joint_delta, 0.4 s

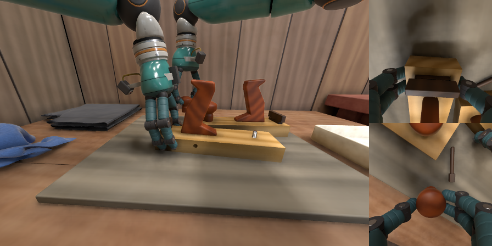R joints 113 36 -71 64 90 -93 -66, 612 -54 86, 0 0 -100, -47 88 0, 33, tips 0 -26 145, 12 24 146, -12 24 146. L joints 112 47 -82 105 -84 70 66, 448 -6 36, -6 -20 -98, 97 -26 0, 63, tips 0 42 145, 12 -37 146, -12 -38 146. Torso joints 389. Base. Head -5 20. Camera 189 -9 155, 94 -9 -34, -10 -100 0

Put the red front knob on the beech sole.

R500500500500500500500486t500526489i500479493m500479493 L486546505514505502464486t500471493i500523495m500523495 B500500500
